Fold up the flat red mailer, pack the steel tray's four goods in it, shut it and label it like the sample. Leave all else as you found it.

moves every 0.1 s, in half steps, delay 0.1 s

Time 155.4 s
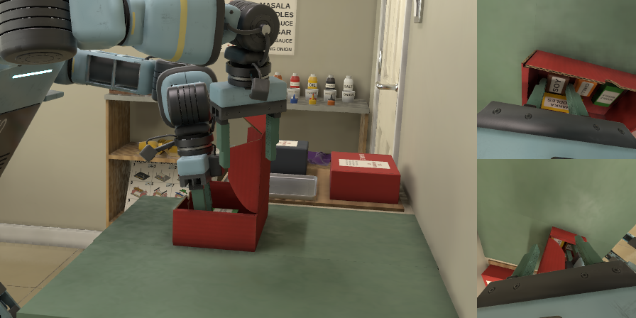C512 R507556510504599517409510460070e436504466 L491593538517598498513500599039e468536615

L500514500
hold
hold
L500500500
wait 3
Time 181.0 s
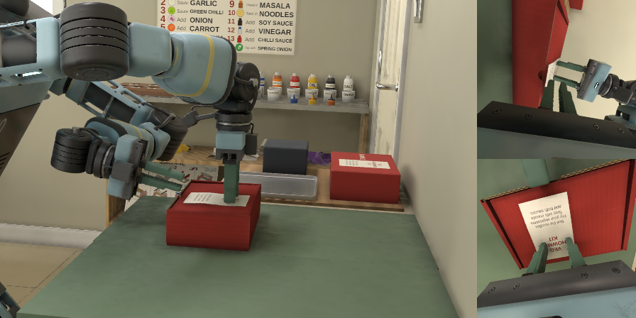C512 R501582547501600500512500599036e449511492 L478575553597522488522402497013e458570628

R436476509 L527480596507508529500e483518608
R417488510 L535486602509510537505
R437506507 L540488603510512541500
R470518503 L538488603510514541506
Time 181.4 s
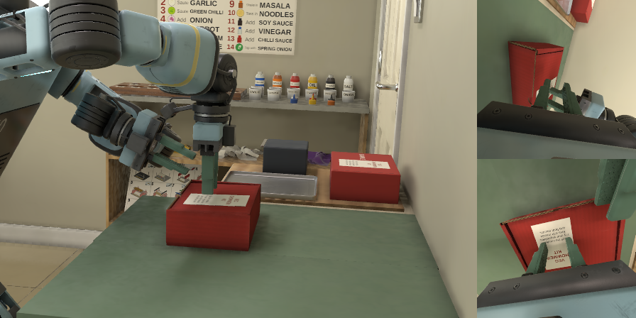C512 R488579548501600500512500599036e447506486 L482571572589542484541409491024e454575650

R490526501e503506503 L538488603508512541500
R494526502 L534488596508512539500
R496516501 L518490559505508524500
hold
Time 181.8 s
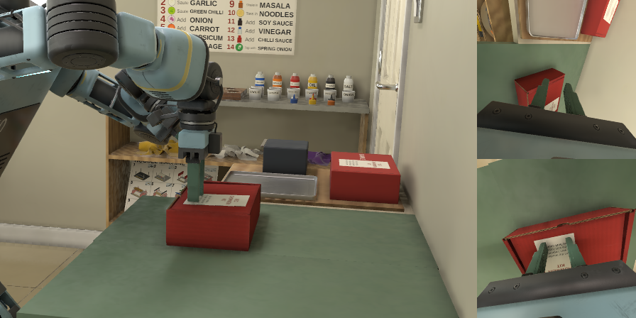C512 R484583549501600500512500599036e446506485 L490568594571568480565426481030e450566674

L500502500501500502500
L501502498
hold
hold
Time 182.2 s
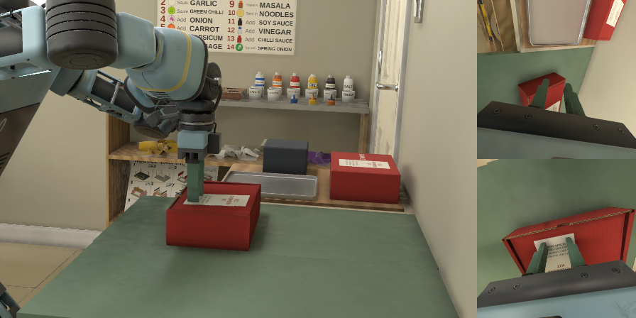C512 R484583549502600500512500599036e446506485 L490567597568571479567429479030e450564676

R498480499
R496448493
R487428464
R473430431e457458436
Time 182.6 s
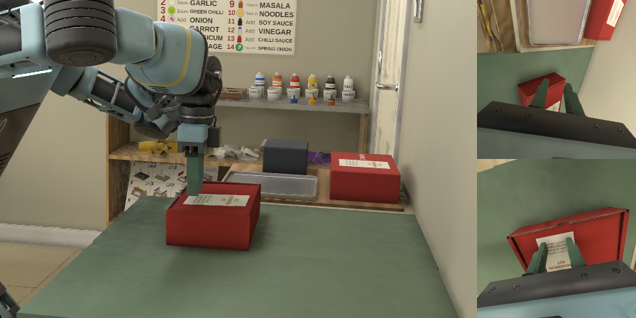C512 R484578548501600500512500599036e445504484 L490567597568571480567429479030e450564676

R465434406e443462417
R461434401e436472413
R461434399e428476415
R465438404e429482425
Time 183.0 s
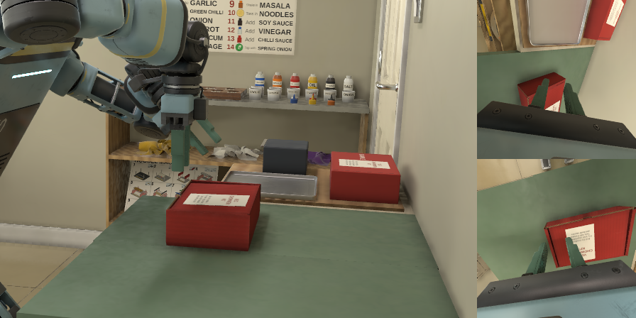C512 R477563531501600500512500599036e434497467 L490567597568571479567429479030e450565676

R478462440e458492458
hold
R500500500
hold
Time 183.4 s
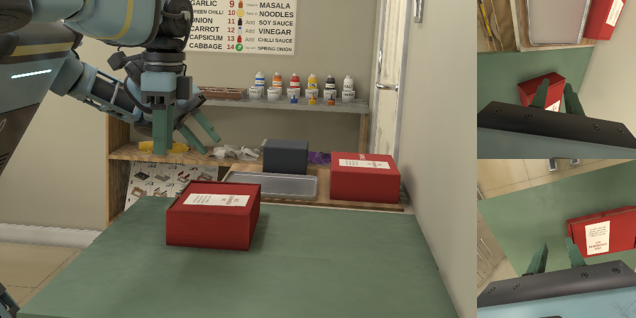C512 R472555517501600500512500599036e425494457 L490567597568570480567429479030e450565676

hold
hold
hold
hold
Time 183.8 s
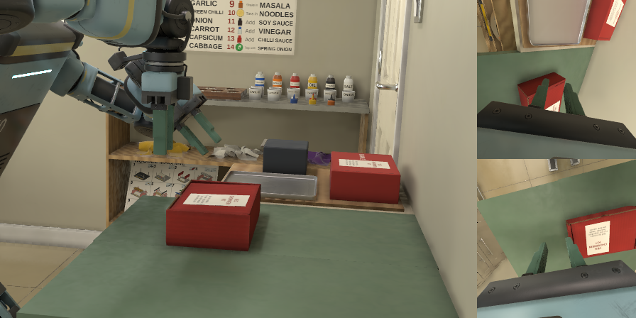C512 R472555517501600500512500599036e425494457 L490567597568571480567429479030e450565676

hold
hold
hold
hold
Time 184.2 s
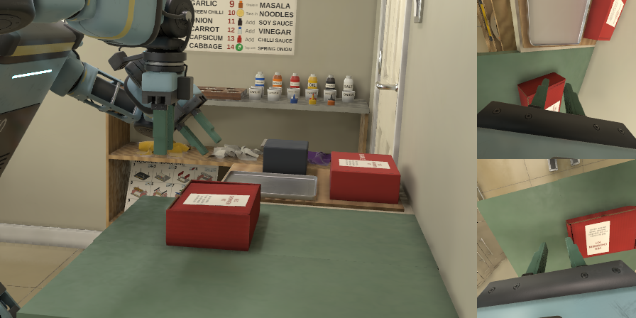C512 R472555517501600500512500599036e425494457 L490567597568571480567429479030e450565676

hold
hold
hold
hold
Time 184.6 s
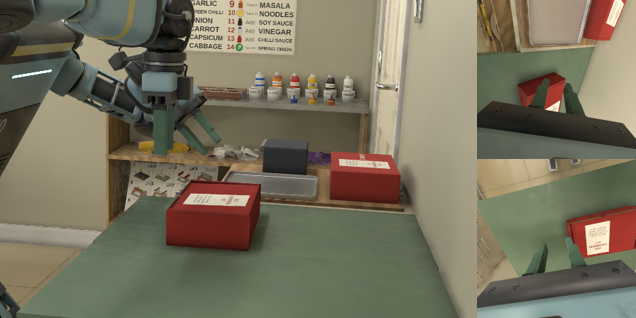C512 R472555517501600500512500599036e425494457 L490567597568571480567429479030e450565676

done
